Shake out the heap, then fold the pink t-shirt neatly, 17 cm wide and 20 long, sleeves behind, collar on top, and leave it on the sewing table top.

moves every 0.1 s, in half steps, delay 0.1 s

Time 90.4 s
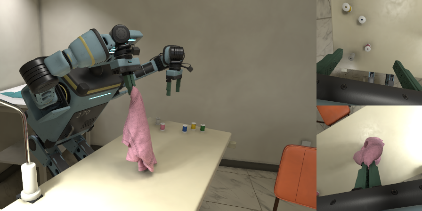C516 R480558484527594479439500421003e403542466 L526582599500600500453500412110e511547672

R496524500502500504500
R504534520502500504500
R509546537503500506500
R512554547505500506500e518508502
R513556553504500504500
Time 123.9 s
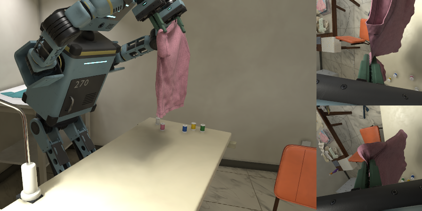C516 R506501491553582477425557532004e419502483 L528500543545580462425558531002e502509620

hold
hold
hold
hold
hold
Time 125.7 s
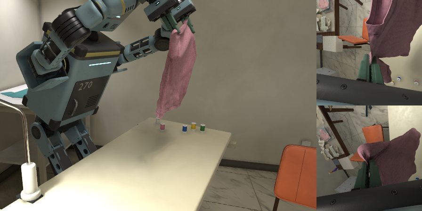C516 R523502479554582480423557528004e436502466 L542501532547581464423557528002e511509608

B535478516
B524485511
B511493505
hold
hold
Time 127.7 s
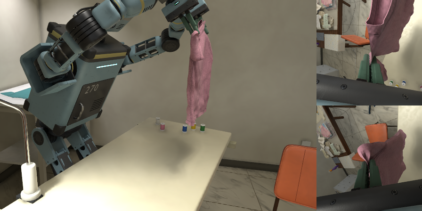C516 R533501473555582482422558525004e447502457 L550500527549580466422558525002e517509601

hold
hold
hold
hold
hold
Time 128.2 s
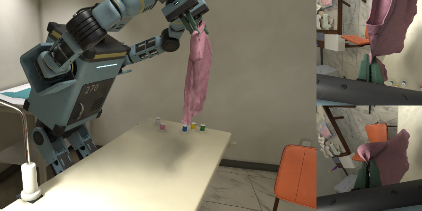C516 R533501473555582482422558525004e447502457 L550500527549580466422558525002e517509601

hold
hold
hold
hold
hold
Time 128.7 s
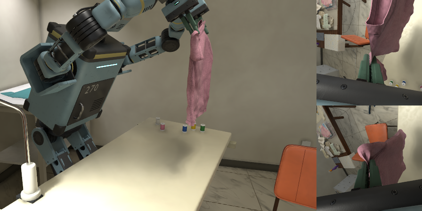C516 R533501473555582482422558525004e447502457 L550500527549580466422558525002e517509601

hold
hold
hold
hold
R505508508500502500500 L507506509500502498500e507500513
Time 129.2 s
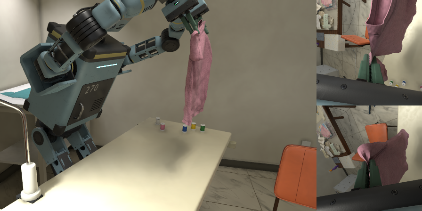C516 R533501473555582482422558525004e447502457 L550500527549580466422558525002e517509601

R510516517500504498500 L516514517e511500533
R515526529498504496500 L527522528500504496500e516504545
R517532535498506496500 L531526533500506496500e517508555
R518532539498506496500 L533528535500506496500
R517532537498506496500 L533526535502506496500
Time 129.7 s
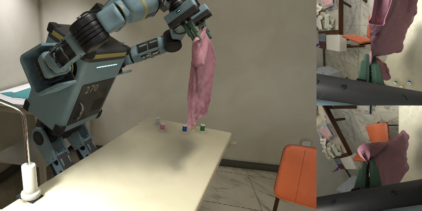C516 R537508481556580478425560528004e450505458 L557506534550579464425560528002e521511613

R515528529498506496500 L529522528502504496500
R510520521500504498500 L520516520500502496500
R505510512500502498500 L509508511500502498500
L502502504
hold
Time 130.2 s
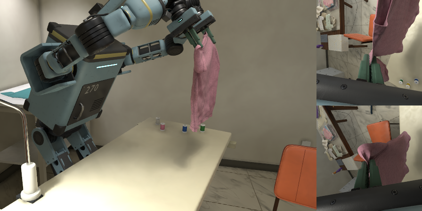C516 R539513486557578476428562530004e452506460 L561510539551578463427561531002e523515618

hold
hold
R500596498 L502596500
R500678498 L502678500500500498500
R502644498 L506644497
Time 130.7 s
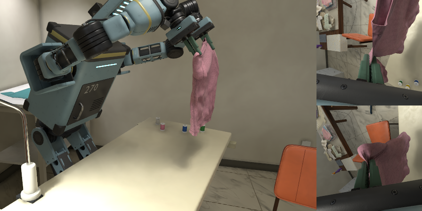C516 R539526486557578476428562530004e452510457 L561524539551578464427562531002e525520620

R500528500 L502528500
R496402502 L494402503e488432481
R496330502 L492330503
R496368502 L494368503500500500500
R500474500 L500474500
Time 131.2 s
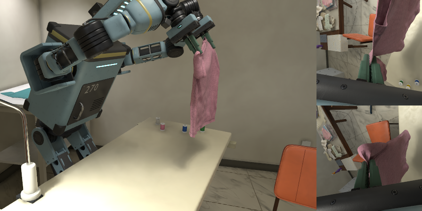C516 R539514486557578476428562530004e452509458 L561511539551578463428562531002e525519620

R506598497 L510598497
R504672498 L508672497
R502634498 L502634500
R498532500 L496532500
R494412503 L494412503
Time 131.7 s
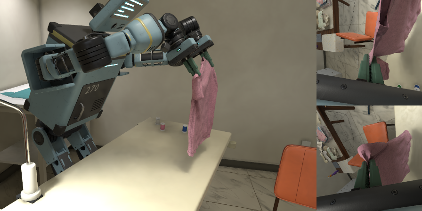C516 R540537485557578476428562530004e452519452 L562534538551578463428562531002e527531625

R496346502 L496346502
R498382502 L496382500e479422472
R500462500 L498462500
hold
L504500500
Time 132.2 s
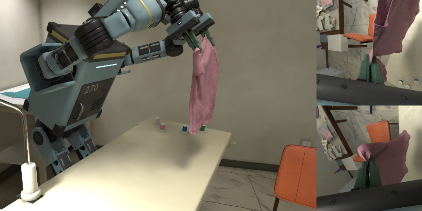C516 R539515486557579476427562530004e452508459 L561513539551578463428562531002e524517619

hold
hold
R500500500
hold
L502502500
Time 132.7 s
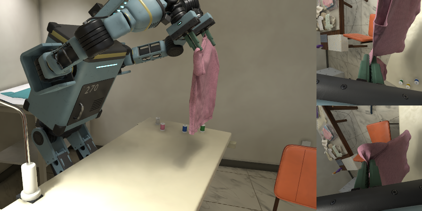C516 R539515486557579476428562530004e453508459 L561513539551578463428562531002e524517619

hold
hold
hold
hold
hold
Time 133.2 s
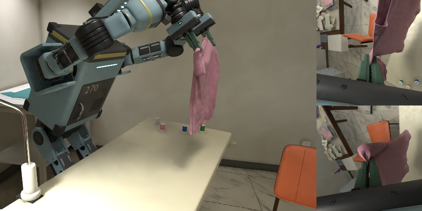C516 R539515486557579476428562530004e453508459 L561513539551578463428562531002e524517619

hold
hold
hold
hold
hold
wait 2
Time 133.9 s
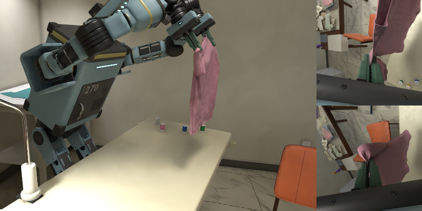C516 R539515486557579476428562530004e453508459 L561513539551578463428562531002e524517619

R507510493 L509512493
R517524486 L517524486
R524538478 L524538480500500498500
R528546473500500498500 L528546475
R526554476 L528554475
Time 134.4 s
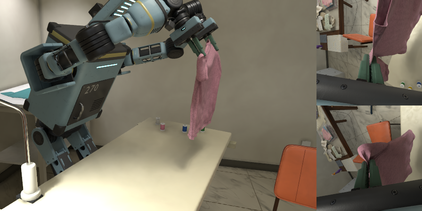C516 R544523482557578476428562530004e453512457 L566520535551578463428562531002e525521617

R522558478498500496500 L524558476498500498500
R518558480 L518558480498500496500
R515558483 L515558485
R509558489500500498500 L511558489
R505558493e495524484 L505558491500500498500
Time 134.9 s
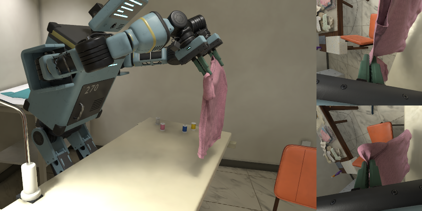C516 R548538477559577475429564530004e453521453 L571536530552577463429563530002e527531616

R501558494 L500558496
R496558500 L496560502e504532522
R486562505 L489560507e504530524
R479562508 L479560510
R473560510 L473558510
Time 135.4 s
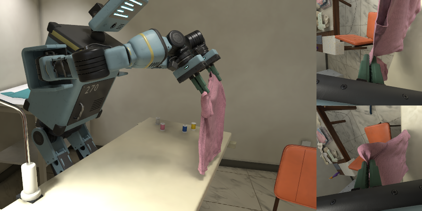C516 R546555477559577475429564530004e451529449 L568553530553576462429564530002e528540621

R471556513 L471556513
R471552513 L469554515
R469550513 L467552515500500498500
R465546515 L463548515
R459546516 L459546516
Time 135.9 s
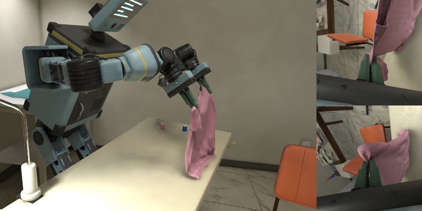C516 R538569481559577475429564530004e447536445 L559567534554575462430565530002e527549628

R457544518 L457546518
R457544518 L456544520
R458540520 L456542520
R456540520 L454542520e496516520
R453540518498502500500e487514491 L454544520
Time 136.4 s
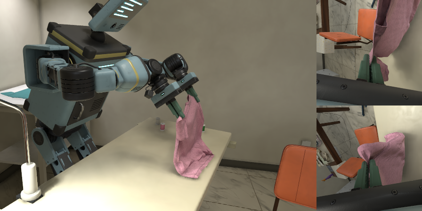C516 R526581486559577475429564530004e443542441 L547579539553576462430565530002e526556635

R453542518e487514491 L453544518
R457542518500500500500e490518495 L456544520
R457544518e492522497 L458546520
R457542518 L457544518
R457542518 L457544518
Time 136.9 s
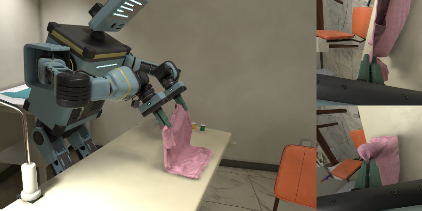C516 R514592491559577475430564530004e440547440 L535591545553576462430564530002e524562639

R459544518 L457544518
R459544518 L457544518
R457542518 L457544518
R457542518 L457546518
R457542518 L455544518
